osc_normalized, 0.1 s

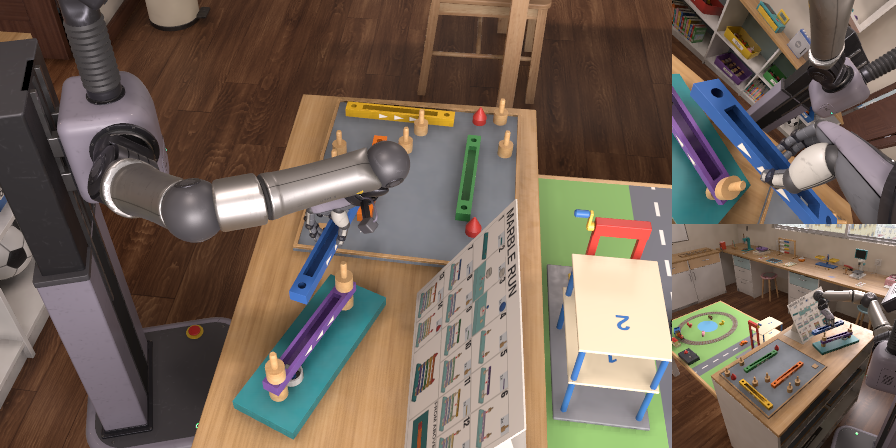R 401 -302 1018, 0 0 -100, -87 49 0, 25, tips 14 20 106, 17 57 106, 2 57 106, -9 34 56. Base. Camera 295 -1200 1961, 9 70 -71, 99 -17 -3

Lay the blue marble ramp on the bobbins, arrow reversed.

[0.000, 0.000, 0.000, 0.000, 0.000, 0.000, 0.75, 0.000, 0.000, 0.000, 0.000, 0.000, 0.000, 0.000, 0.000, 0.000, 0.000, 0.000, 0.000, 0.007, -0.057, -0.068]
